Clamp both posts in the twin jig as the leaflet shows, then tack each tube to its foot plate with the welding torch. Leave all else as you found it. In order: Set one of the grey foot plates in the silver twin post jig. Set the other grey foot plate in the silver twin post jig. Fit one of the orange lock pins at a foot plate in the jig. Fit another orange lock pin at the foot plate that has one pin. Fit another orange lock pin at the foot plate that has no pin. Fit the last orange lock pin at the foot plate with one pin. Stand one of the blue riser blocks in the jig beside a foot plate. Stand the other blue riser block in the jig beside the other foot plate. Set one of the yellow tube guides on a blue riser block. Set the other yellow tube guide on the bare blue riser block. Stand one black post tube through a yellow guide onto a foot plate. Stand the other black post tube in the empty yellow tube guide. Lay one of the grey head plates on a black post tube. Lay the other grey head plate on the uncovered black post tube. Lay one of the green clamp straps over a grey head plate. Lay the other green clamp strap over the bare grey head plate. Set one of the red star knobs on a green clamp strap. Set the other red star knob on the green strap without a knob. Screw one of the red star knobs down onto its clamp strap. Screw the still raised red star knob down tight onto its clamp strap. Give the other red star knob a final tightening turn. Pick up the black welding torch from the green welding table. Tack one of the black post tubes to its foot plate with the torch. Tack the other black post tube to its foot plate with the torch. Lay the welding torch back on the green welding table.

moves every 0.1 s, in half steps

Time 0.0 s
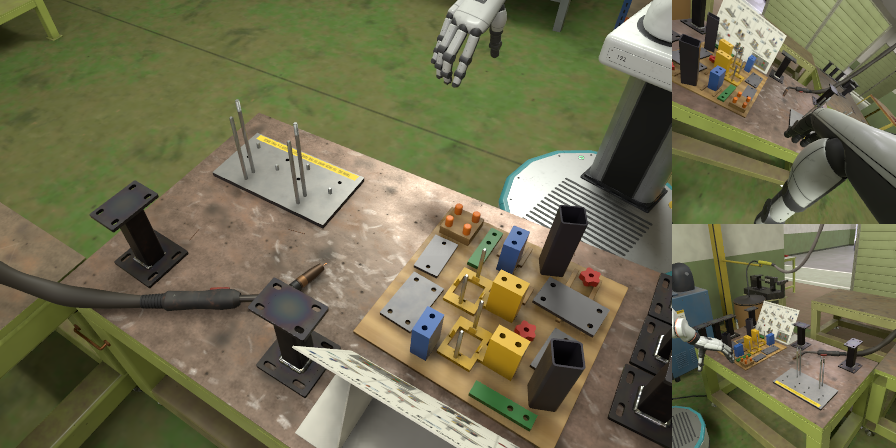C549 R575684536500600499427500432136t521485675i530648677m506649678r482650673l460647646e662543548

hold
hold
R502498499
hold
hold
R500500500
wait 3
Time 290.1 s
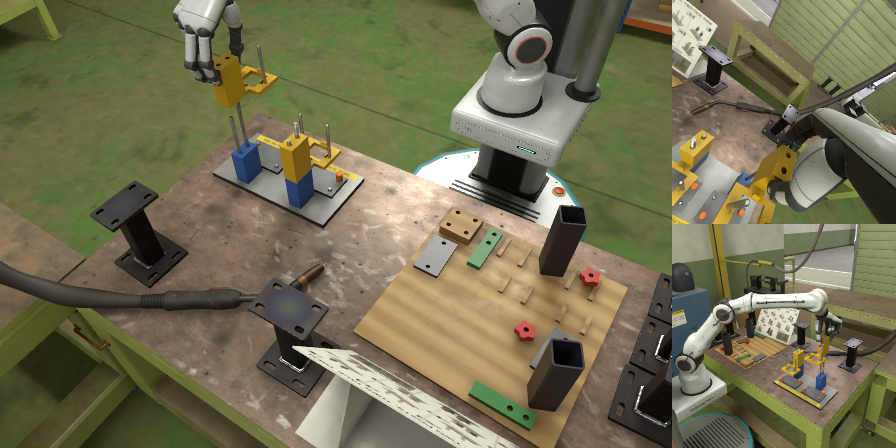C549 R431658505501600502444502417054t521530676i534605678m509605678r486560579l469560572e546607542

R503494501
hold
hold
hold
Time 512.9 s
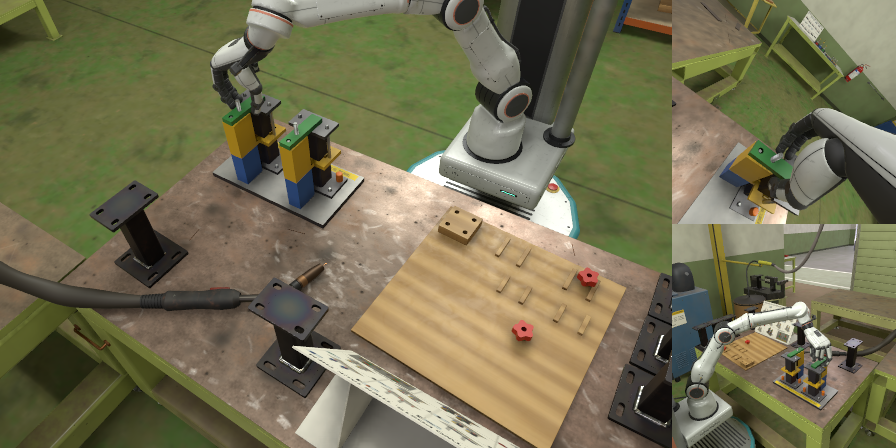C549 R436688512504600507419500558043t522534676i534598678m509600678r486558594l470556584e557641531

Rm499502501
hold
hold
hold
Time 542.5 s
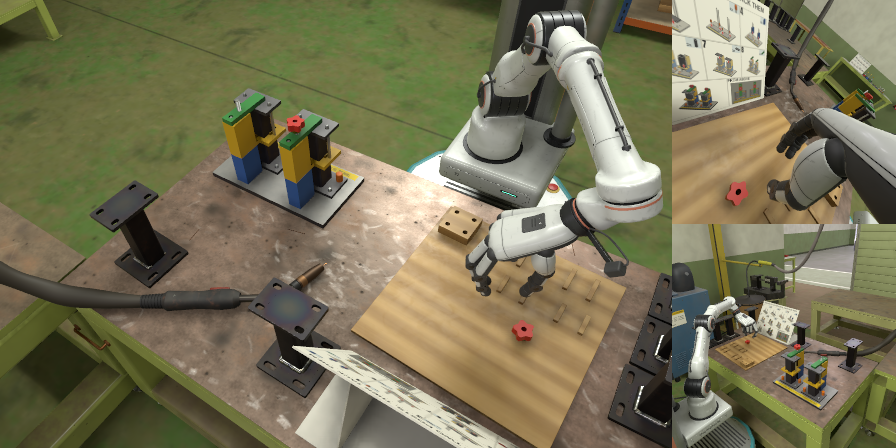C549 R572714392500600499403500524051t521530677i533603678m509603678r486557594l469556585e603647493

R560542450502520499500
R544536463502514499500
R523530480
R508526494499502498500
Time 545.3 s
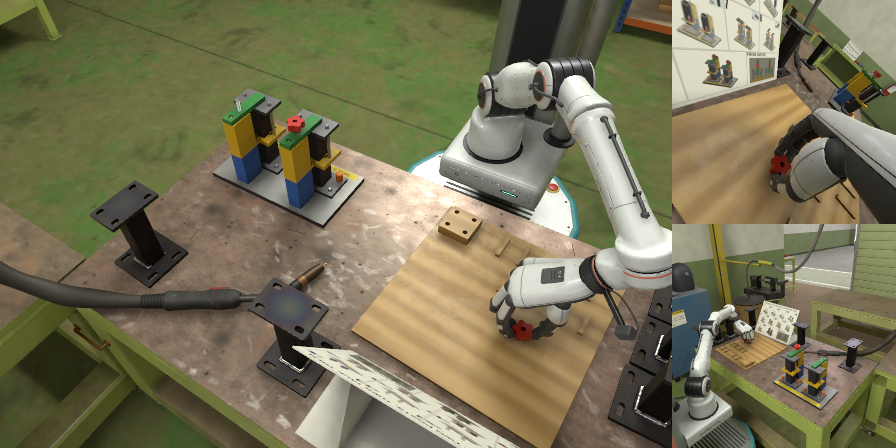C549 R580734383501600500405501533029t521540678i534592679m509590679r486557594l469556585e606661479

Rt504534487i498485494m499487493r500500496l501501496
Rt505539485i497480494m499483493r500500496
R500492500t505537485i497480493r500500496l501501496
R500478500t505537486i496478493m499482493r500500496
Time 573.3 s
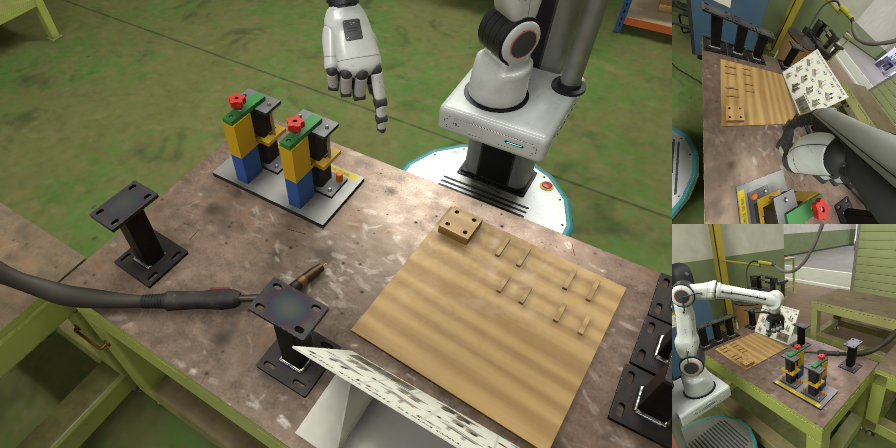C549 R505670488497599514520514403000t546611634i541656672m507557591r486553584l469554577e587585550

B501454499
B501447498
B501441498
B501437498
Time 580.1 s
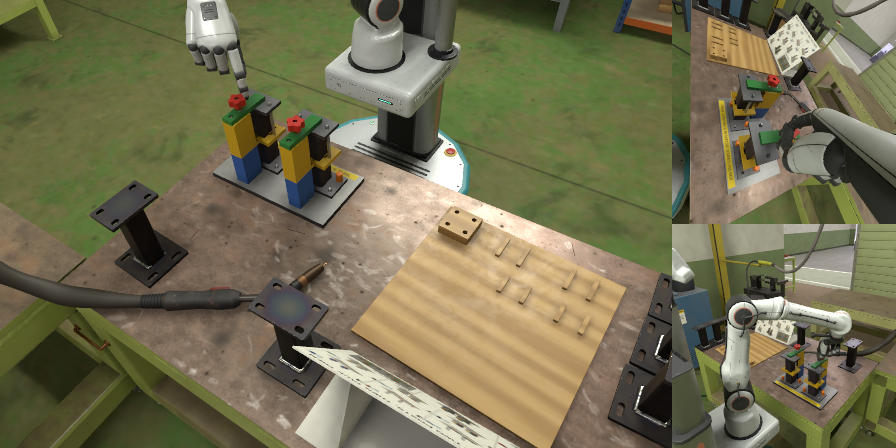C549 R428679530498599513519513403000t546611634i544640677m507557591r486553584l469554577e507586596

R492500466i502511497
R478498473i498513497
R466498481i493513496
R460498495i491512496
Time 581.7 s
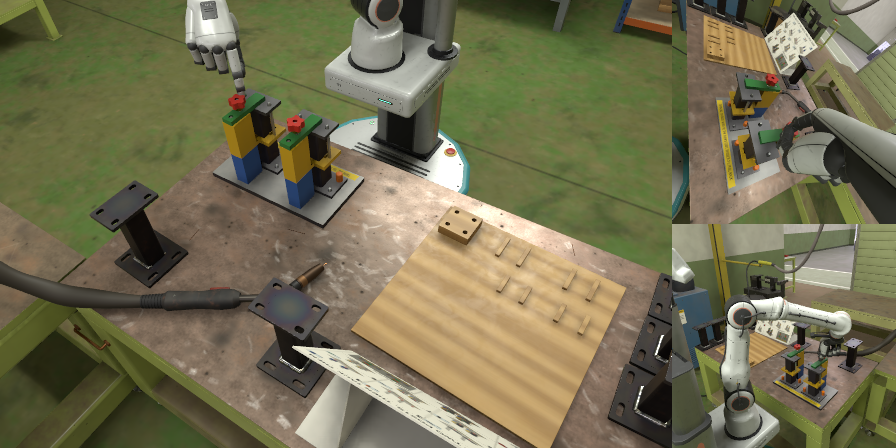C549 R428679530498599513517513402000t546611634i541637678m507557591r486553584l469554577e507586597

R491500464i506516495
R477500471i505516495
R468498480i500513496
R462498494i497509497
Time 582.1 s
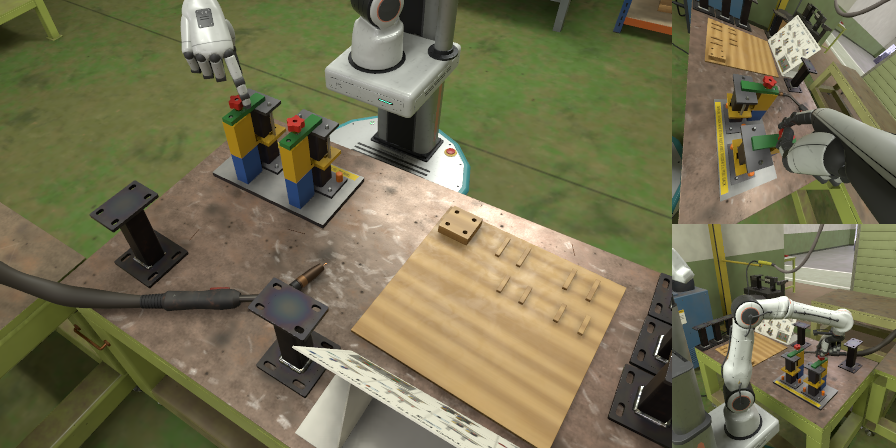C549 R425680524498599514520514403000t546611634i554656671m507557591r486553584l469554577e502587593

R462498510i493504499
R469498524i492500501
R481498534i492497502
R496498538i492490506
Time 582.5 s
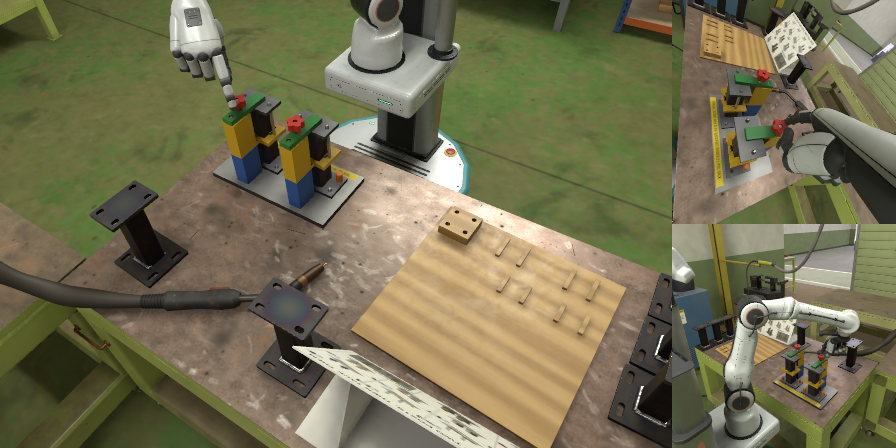C549 R419680526498599513519513403000t546611634i545673664m507557591r486553584l469554577e499588593

R509498540i493486508
R523498533i497483509
R532500524i500483507
R528502511i504488505
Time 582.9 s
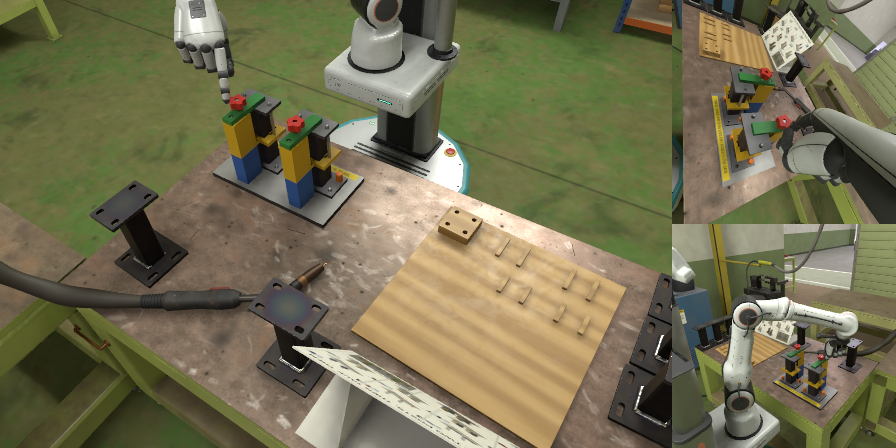C549 R421679533498599512515512402000t546611634i528659671m507557591r486553584l469554577e504586596

R517504503i508490503
Ri509496501
Ri507497501
R504500500i507499500
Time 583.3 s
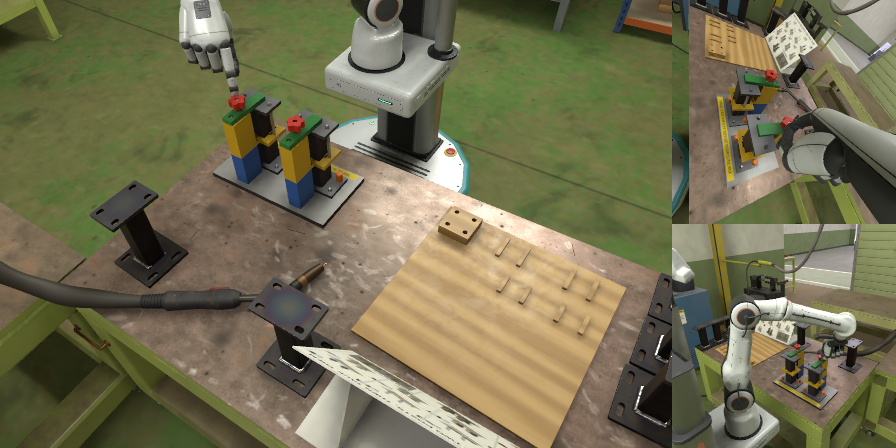C549 R423680533498599513518513402000t546611634i537646675m507557591r486553584l469554577e505586596

R515500495i507500500
R526498489i504503499
R524498481i502508497
R517498472i501511496
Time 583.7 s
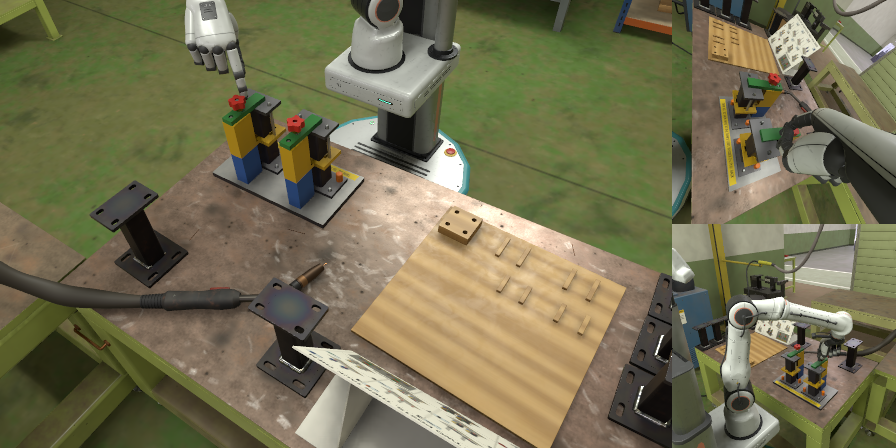C549 R427680531498599514519514403000t546611634i543644676m507557591r486553584l469554577e507586596

R504498467i500513496
R490498467i499510497
R478498473i496511497
R467498483i494508497
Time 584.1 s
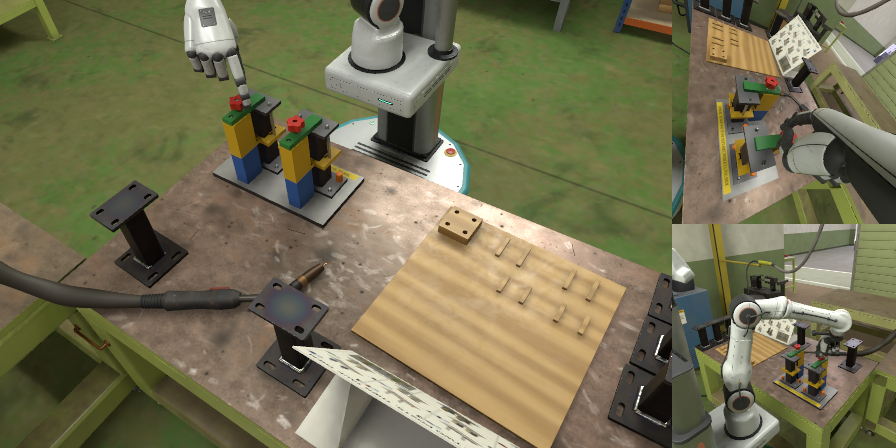C549 R427680525498599514520514403000t546611634i547658671m507557591r486553584l469554577e504586594

R462498496i493504499
R465498510i494500500
R473500522i495498501
R482500531
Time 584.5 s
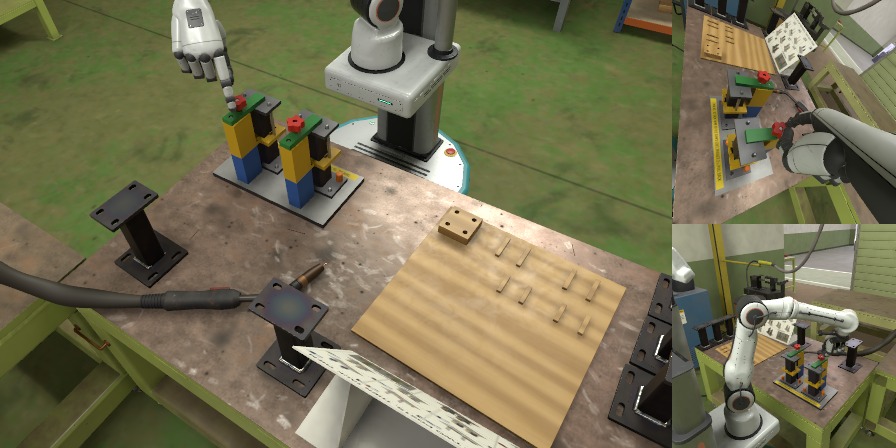C549 R420680525498599513519513403000t546611634i540666668m507557591r486553584l469554577e499588592

R495498536
R507498537i501494503
R521498530i504491504
R533500522i507489505
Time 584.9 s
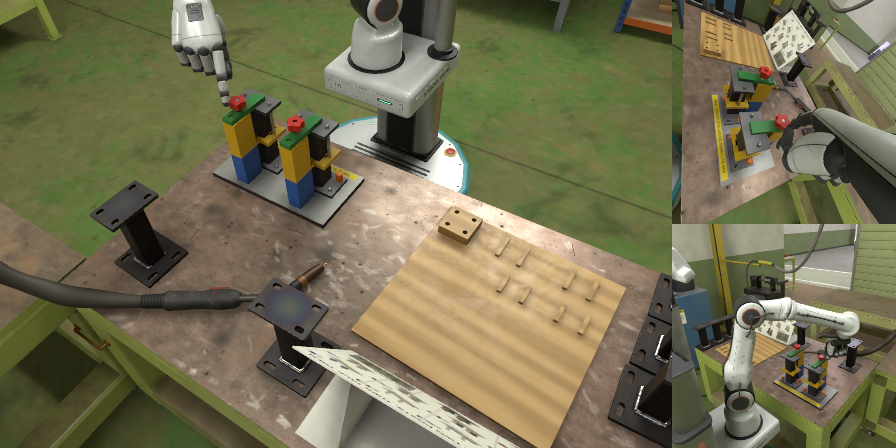C549 R420680531498599513516513402000t546611634i530664669m507557591r486553584l469554577e502587595

R541500507i511488505
R544502494i514490504
R541506480i516497501
R526506467i508500500
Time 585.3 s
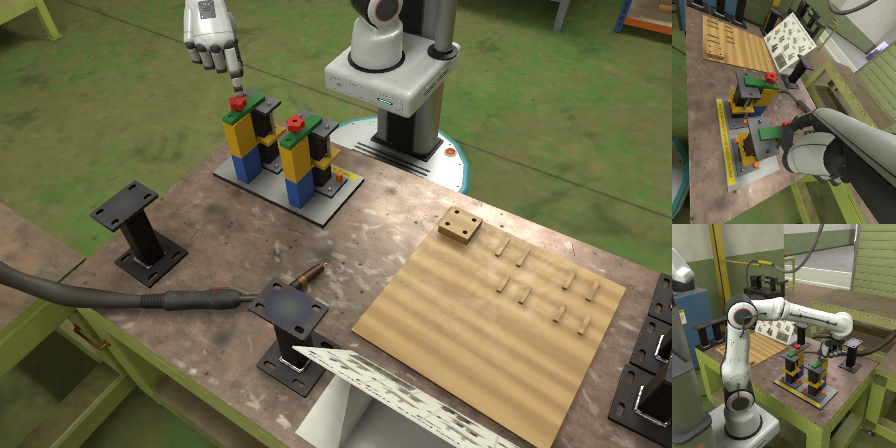C549 R427680532498599513516513402000t546611634i540640677m507557591r486553584l469554577e507586597

R508500462i505507498
R490500467i503509498
R478500473i500512497
R466498481i496512497
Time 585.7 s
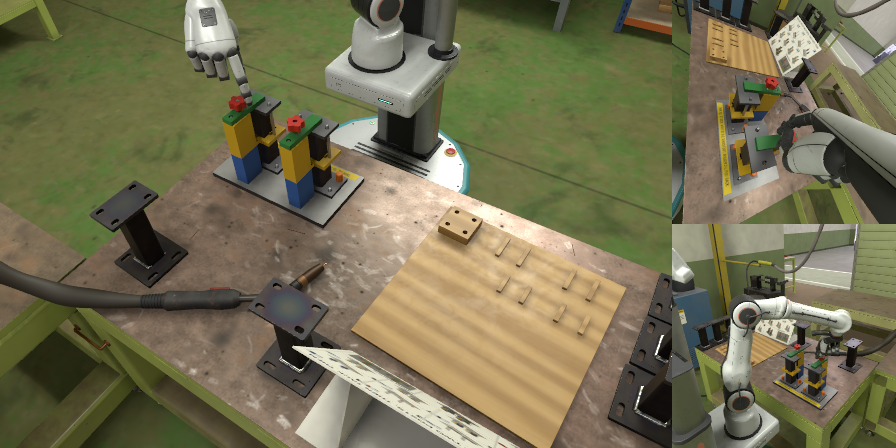C549 R427680525499599514520514403000t546611634i552645675m507557591r486553584l469554577e504586594

R459498493i492511497
R460498509i490509497
R464498522i488505499
R471498532i486500501
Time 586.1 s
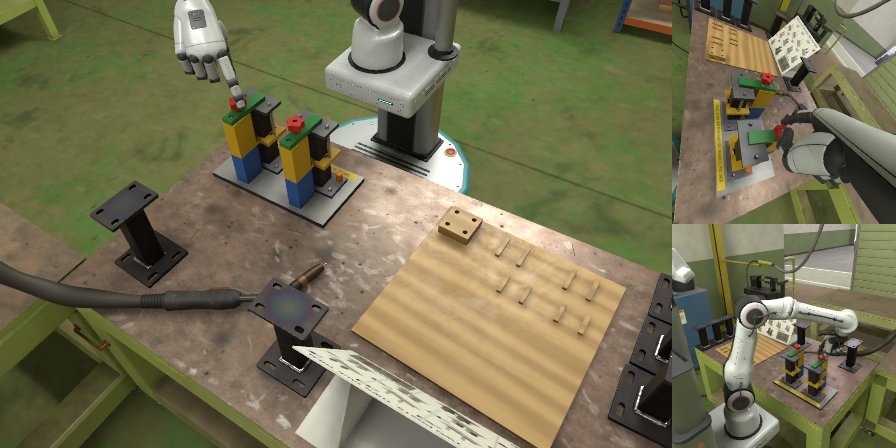C549 R422680525499599514522513403000t546611634i554669665m507557591r486553584l469554577e499588592

R483496537i485497503
R493494541i484494505
R505494538i485486509
R516498528i486480512
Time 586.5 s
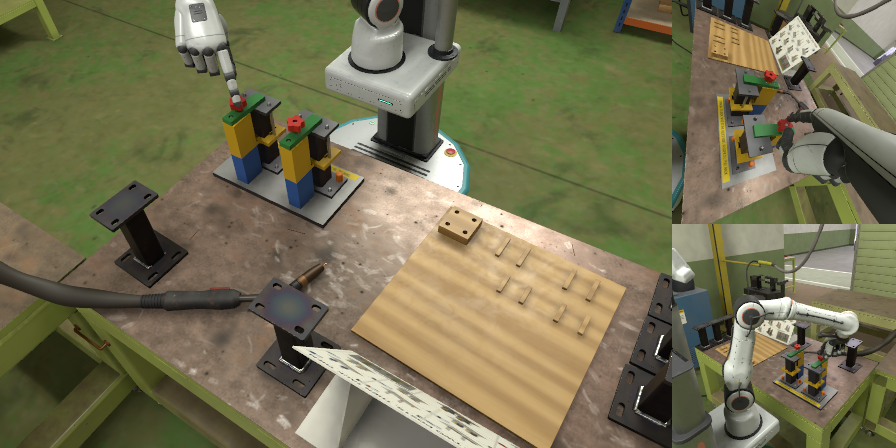C549 R422679531498599512521513403000t546611634i541679661m507557591r486553584l469554577e502587595

R526506512i492477511
R529506499i494478509
R525506488i497476509
R519510480i501475509
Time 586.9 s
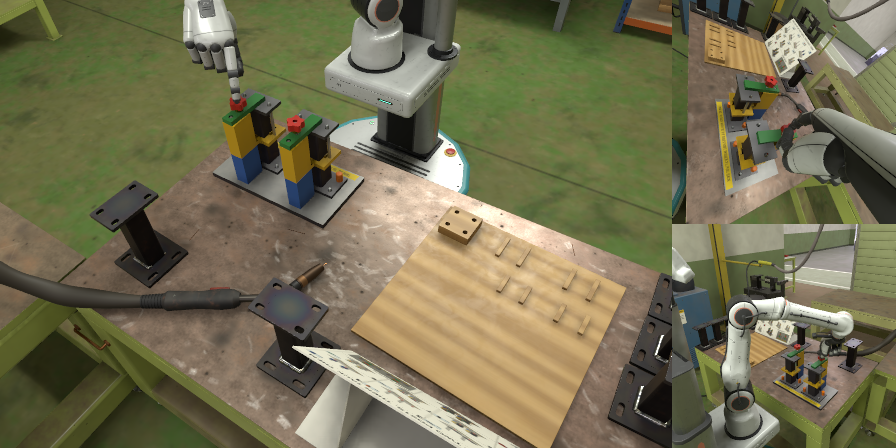C549 R427678530498599510518510402000t546611634i529665667m507557591r486553584l469554577e507586597

R508512476i504477508
R497516475i506480507
R483520479i507482506
R478522486i505486504
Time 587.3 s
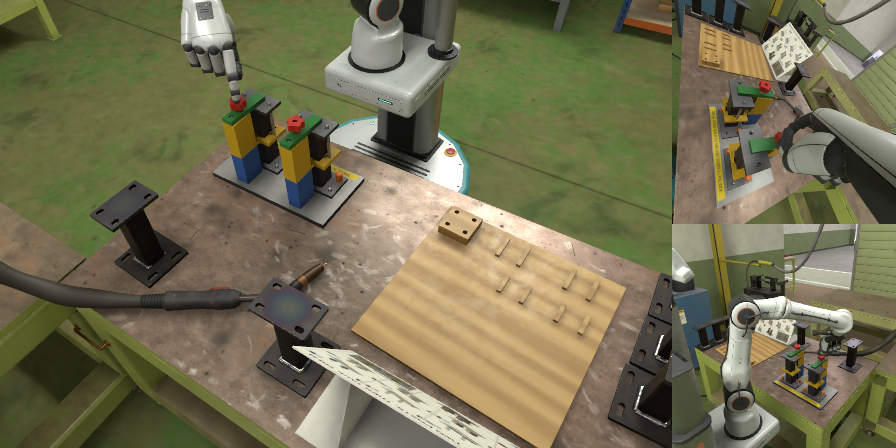C549 R426677524499600508518508402000t546611634i534644675m507557591r486553584l469554577e504586595

R482524495i505494503
Ri504496502
hold
Ri501497501
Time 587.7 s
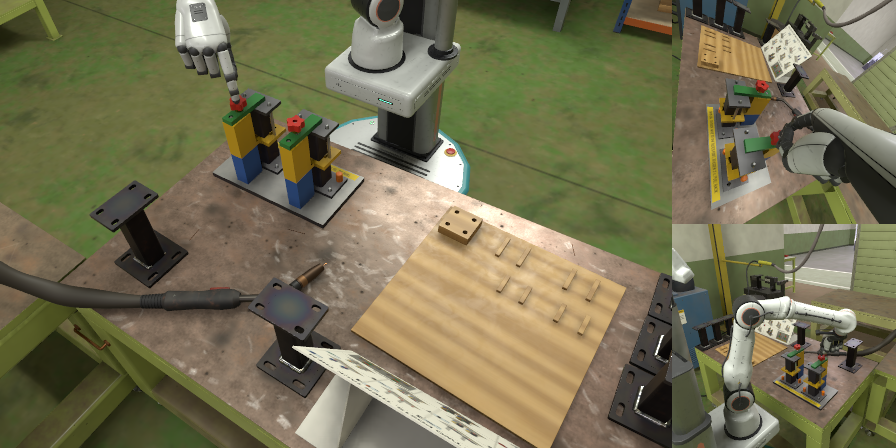C549 R424677523500600507519507402000t546611634i542641677m507557591r486553584l469554577e501587594

Ri499500500
R500524504i499502500
Ri499504499
Ri498506499
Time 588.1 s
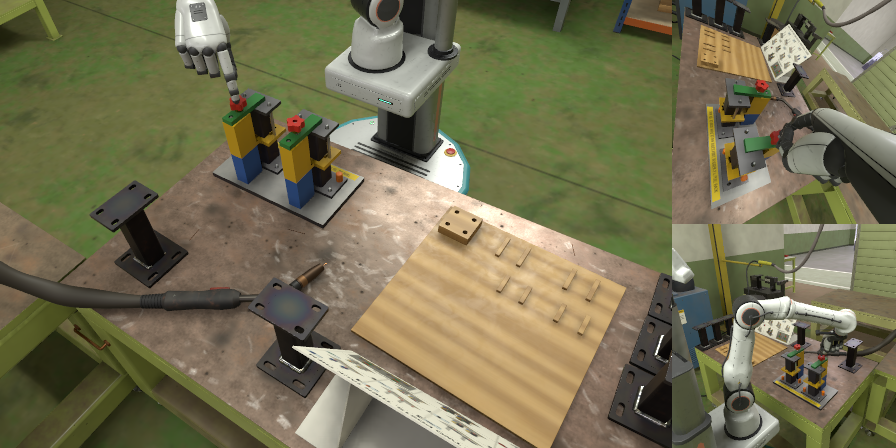C549 R424677523500600507519507402000t546611634i542642677m507557591r486553584l469554577e502587594

Ri498508498
Ri498509498
R500524500i498511497
Ri498512497
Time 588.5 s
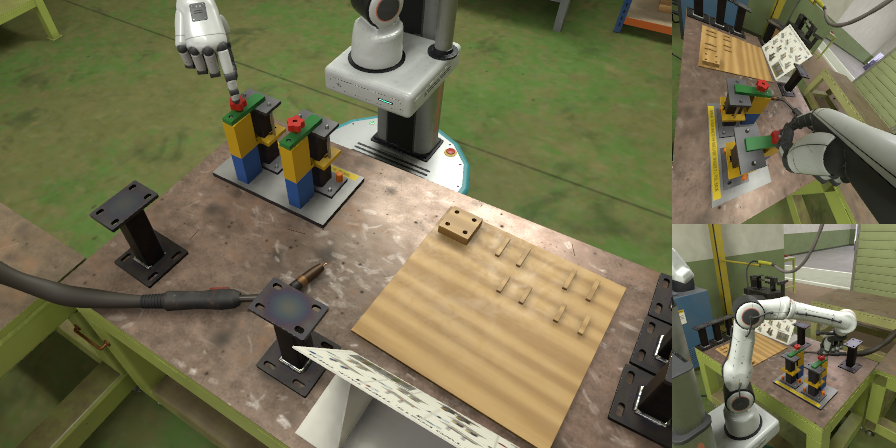C549 R424677523500600507520507402000t546611634i541644676m507557591r486553584l469554577e501587594

R500518487i498514496
R503510470i498514495
R518492455i499512495
R538474450509502505500i501505498
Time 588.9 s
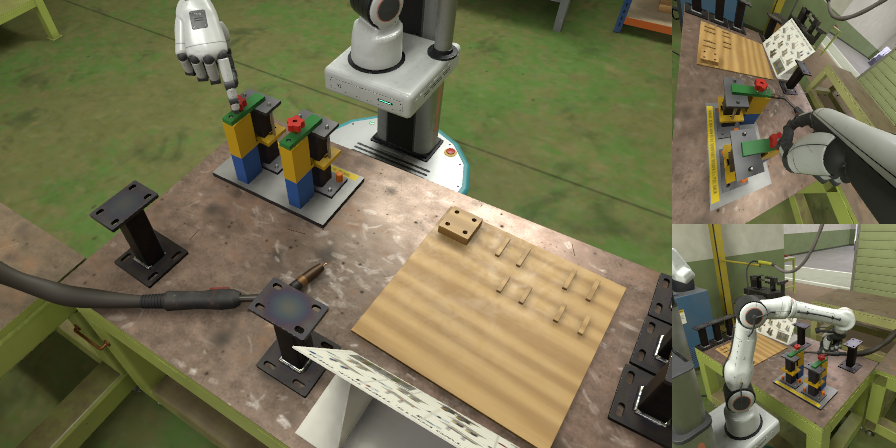C549 R425678518500599512519512403000t546611634i539659671m507557591r486553584l469554577e501587592

R560460450i502498500
R576462451i501495502
R585466456
R586470462
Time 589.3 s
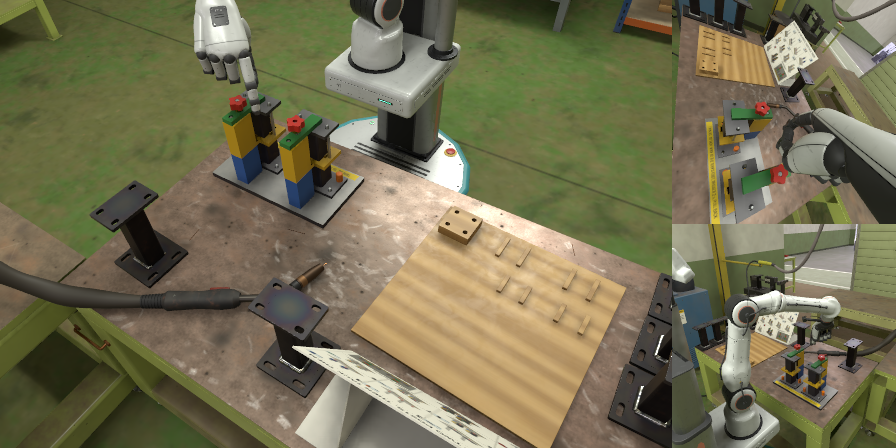C549 R440670508497599514518515403000t546611634i541657672m507557591r486553584l469554577e509586594

R573480471i500499500
R557490479
R534506488
R513518496
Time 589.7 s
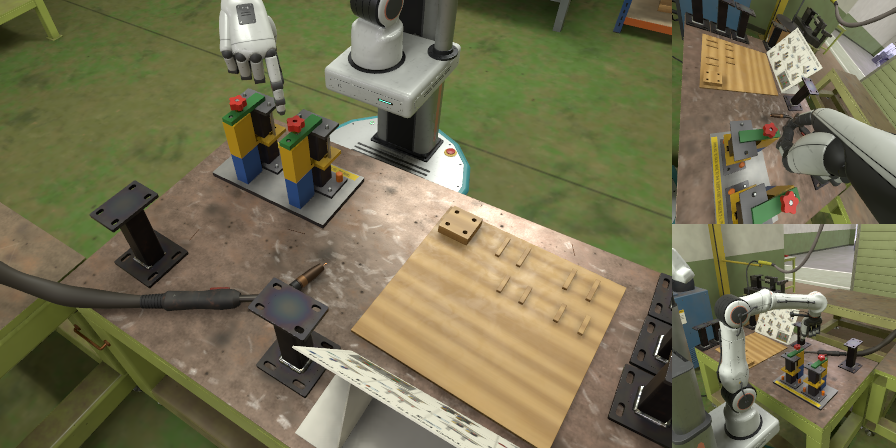C549 R453668503497599514518515403000t546611634i541656672m507557591r486553584l469554577e514585598

R501518502
hold
hold
hold
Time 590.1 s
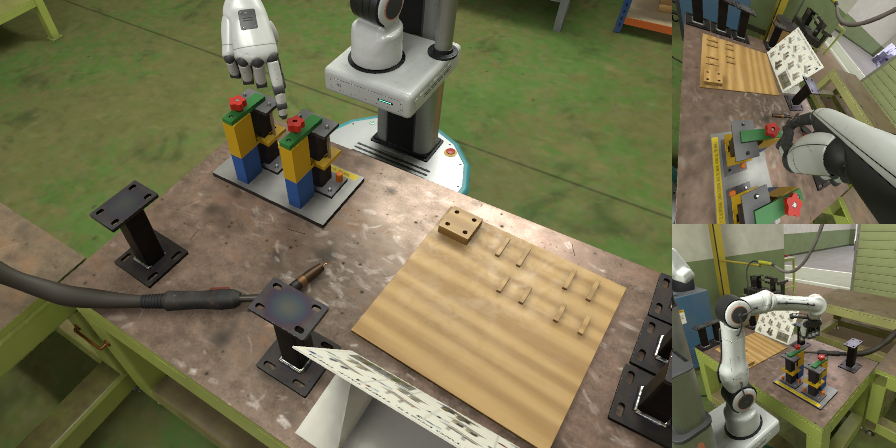C549 R453670503498599514518514403000t546611634i541656672m507557591r486553584l469554577e514585598

R521510501
R538518499498500501500
R527520482
R506520466
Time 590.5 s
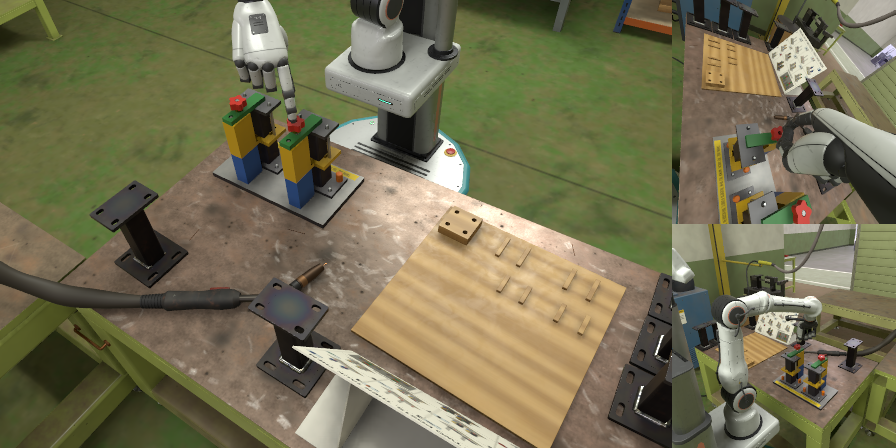C549 R458673502497599513518514403000t546611634i541656672m507557591r486553584l469554577e516585599

R496528473
R498534492
R500526509
R499514516
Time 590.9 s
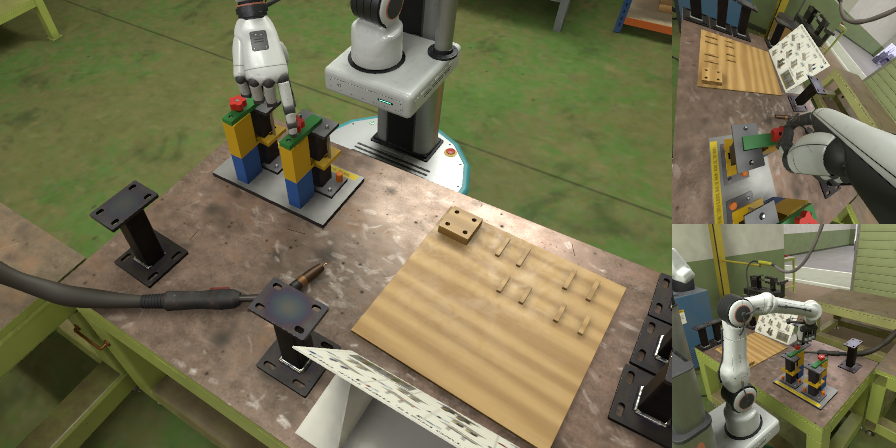C549 R458680498498599514518514403000t546611634i541656672m507557591r486553584l469554577e513585596

R488504521
R483502528i500498501
R484500535
R490500538i501493503
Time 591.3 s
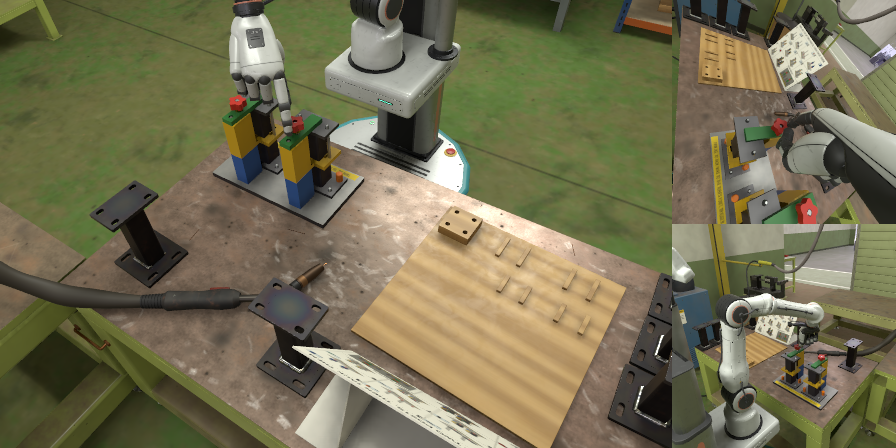C549 R455680502498599513518513402000t546611634i539664669m507557591r486553584l469554577e514585597

R505500538i503491504
R519500535i504490504
R532500524i504489504
R539500512i509493502
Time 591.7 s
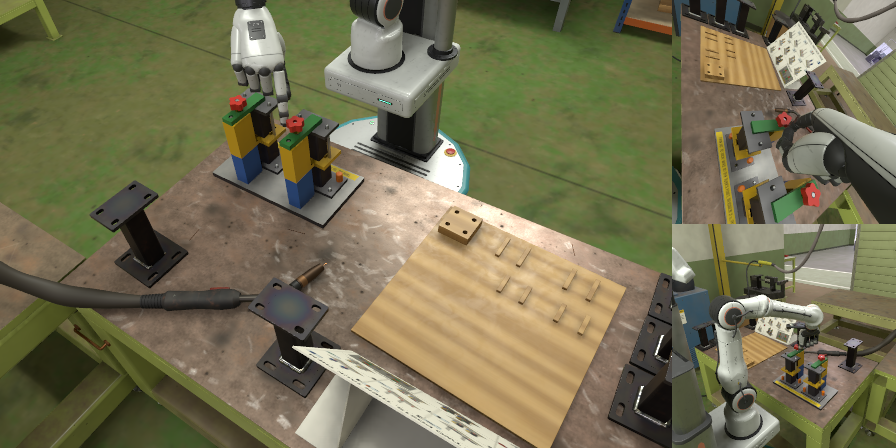C549 R456680509497599512515512402000t546611634i533652674m507557591r486553584l469554577e518585602

R543502497i510499500
R534500483i508501500
R524500472i504503499
R513500467i502505499
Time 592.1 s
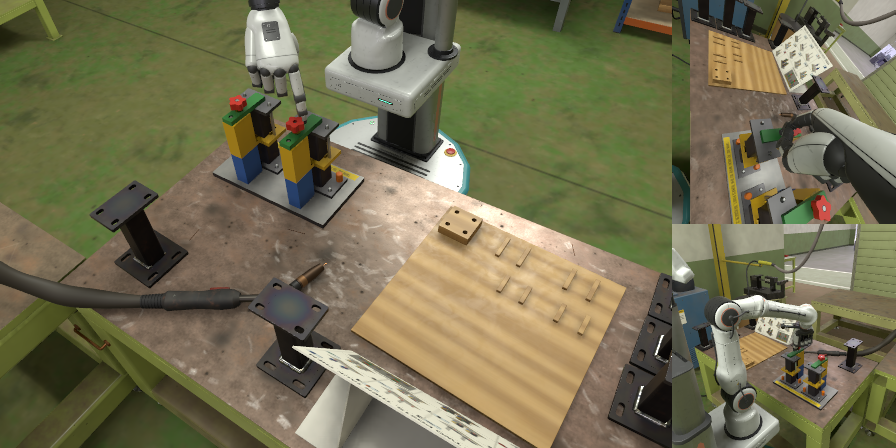C549 R463681507497599513518513402000t546611634i545644676m507557591r486553584l469554577e520585603

R497500466i502507498
R483500470i501508498
R472500478i499512496
R463498489i495510497
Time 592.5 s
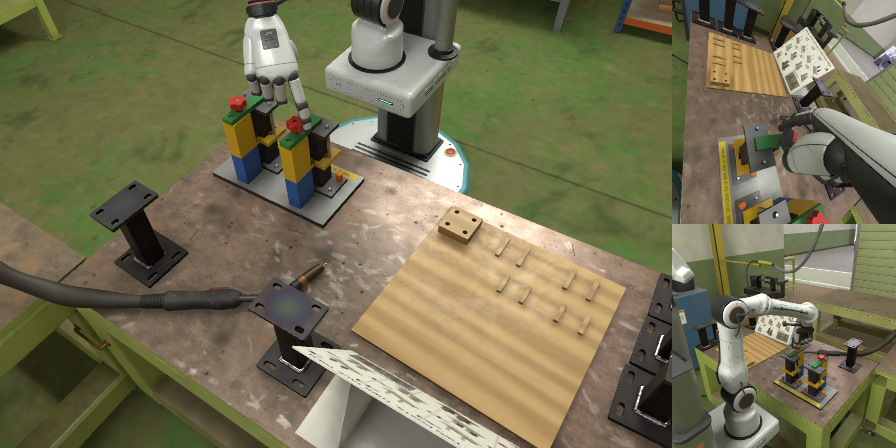C549 R462681501498599514520514403000t546611634i552654672m507557591r486553584l469554577e515585598

R460496504i492507498
R463498516i491501500
R474498528i492496502
R486498536i492493503
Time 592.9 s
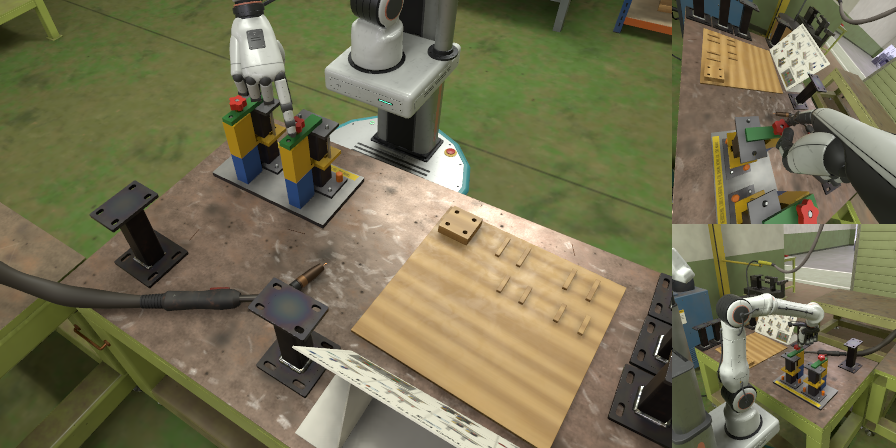C549 R455681502498599513519513403000t546611634i542670666m507557591r486553584l469554577e514585597

R502498539i496491504
R516498537i499490504
R530498525i503489505
R539500512i507490504
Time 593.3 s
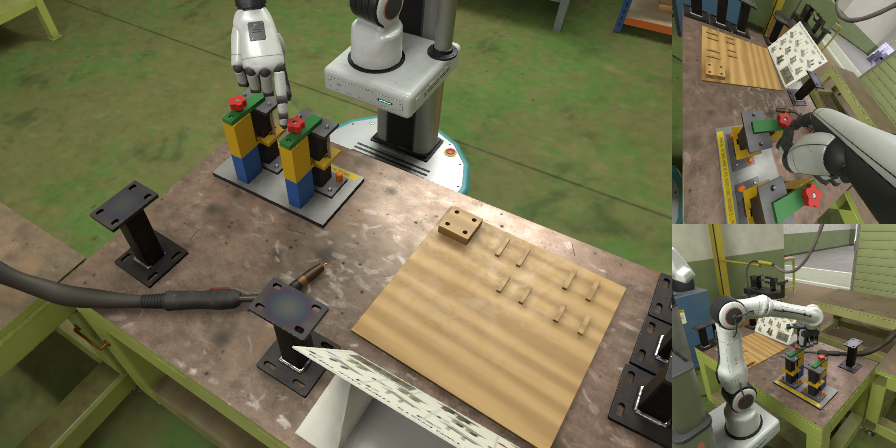C549 R456681509497599512515513402000t546611634i529661670m507557591r486553584l469554577e518585602

R544502499i511491504
R543504488i514493503
R534504474i513500501
R515502463i508509498
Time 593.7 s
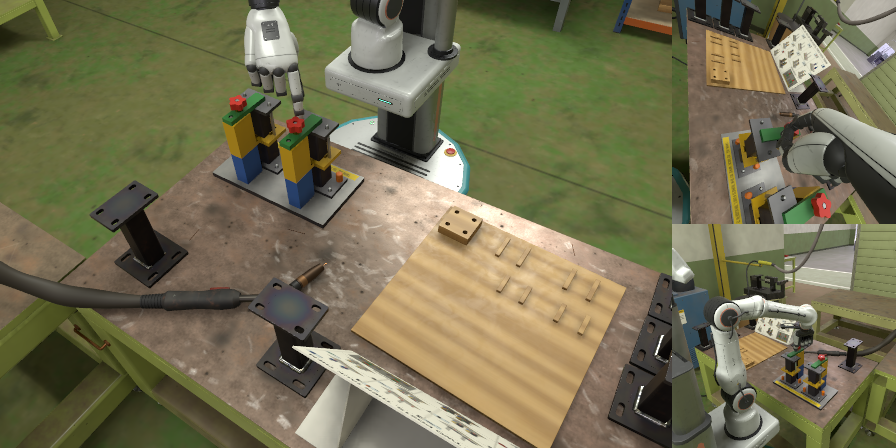C549 R463681508498599512517513402000t546611634i540640677m507557591r486553584l469554577e520585604

R498500463i505513497
R483500466i503512496
R471498477i500511496
R463498487i496507498
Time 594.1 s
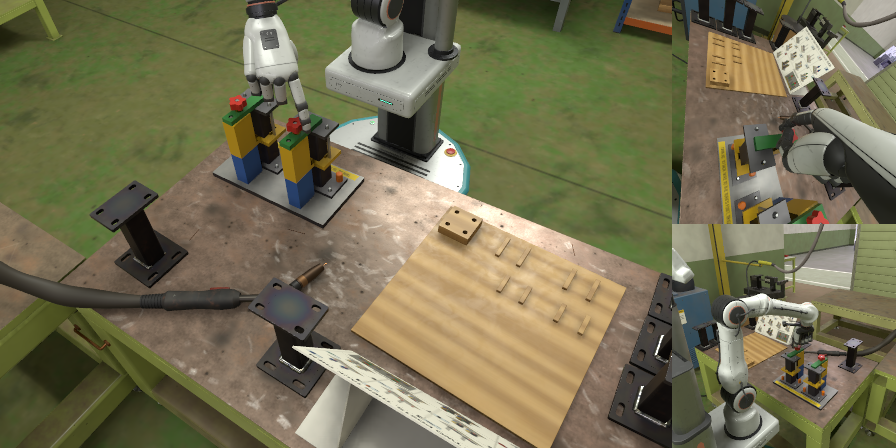C549 R462681501498599514520514403000t546611634i551655672m507557591r486553584l469554577e515585598

R462498503i494504499
R464498518i492499501
R473498531i493497502
R485498538i492490506
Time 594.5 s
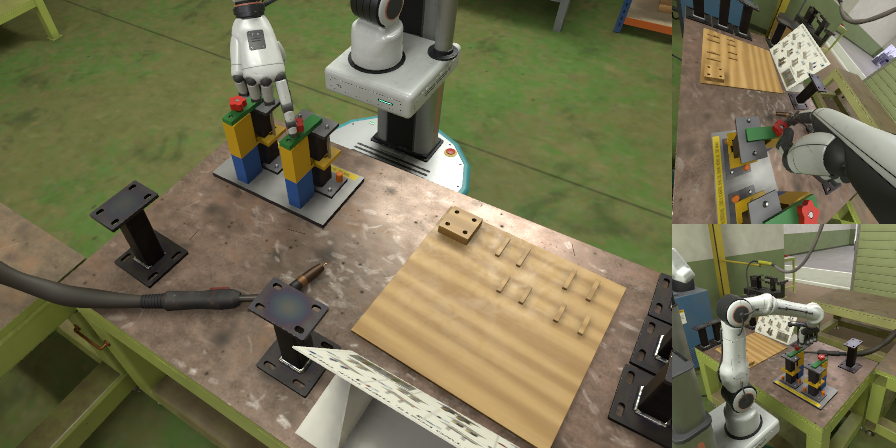C549 R455681502498599513518513403000t546611634i543671665m507557591r486553584l469554577e514585597

R502498539i495486507
R516498537
R530500525i501488505
R536500514i504490504
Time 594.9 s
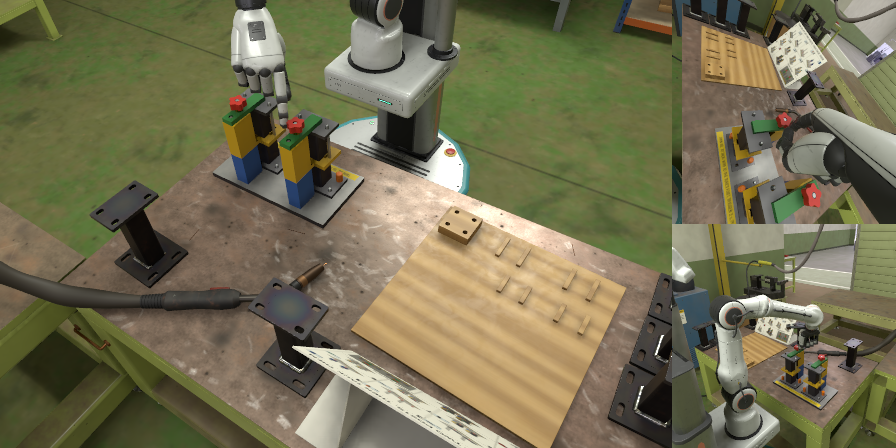C549 R456681509497599512515512402000t546611634i530657672m507557591r486553584l469554577e518585602

R530502507i508492503
Ri510497501
Ri507502499
Ri508505498
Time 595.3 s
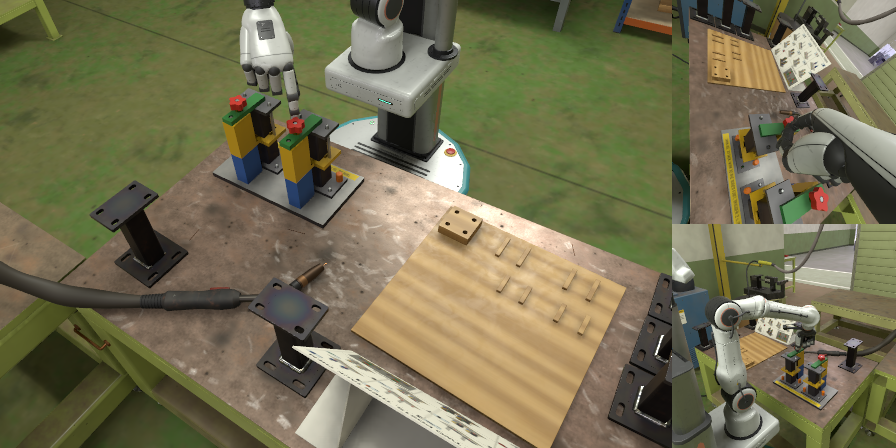C549 R460681510497599513517513402000t546611634i538646676m507557591r486553584l469554577e520585603

R504498498i507506497
R513498491i506508497
R522498482i503506498
R521500474i502507498
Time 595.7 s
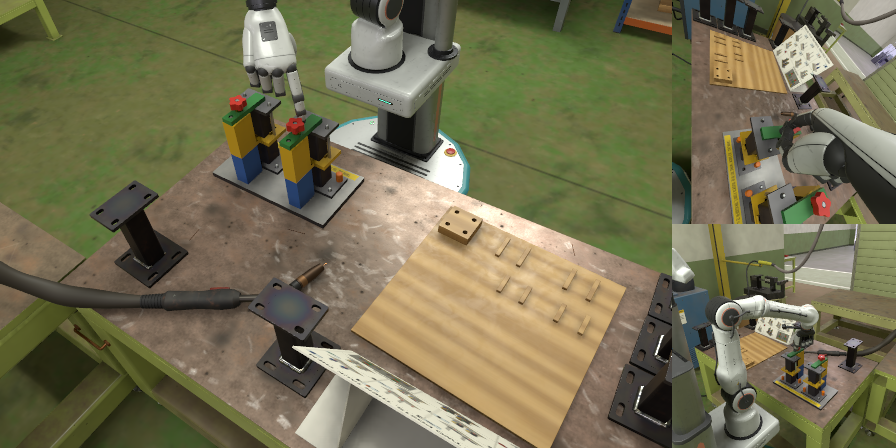C549 R462681508498599513518514403000t546611634i545647675m507557591r486553584l469554577e520585603

R511500468i501509497
R497498466i501510496
R483498470i497512496
R472498480i495509497
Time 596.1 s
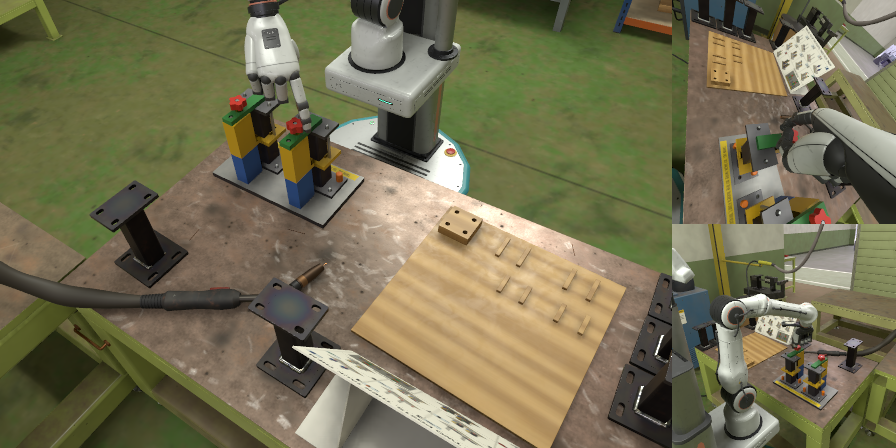C549 R463681502498599514519514403000t546611634i548657671m507557591r486553584l469554577e516585600

R466498490i493505499
R464498504i495500500
R469498518i495499501
R477498529
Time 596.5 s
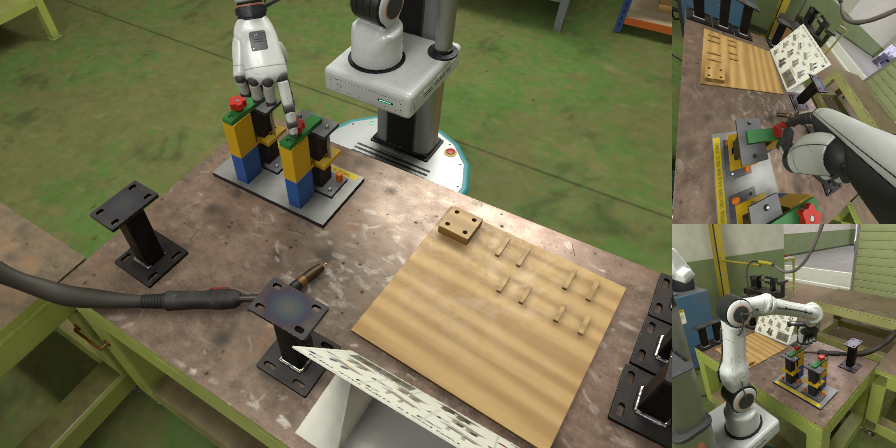C549 R456681501498599513519513403000t546611634i542667667m507557591r486553584l469554577e513585597

R486498536i497492504
R502498537i499487506
R517498534i501485506
R530500525i506488505
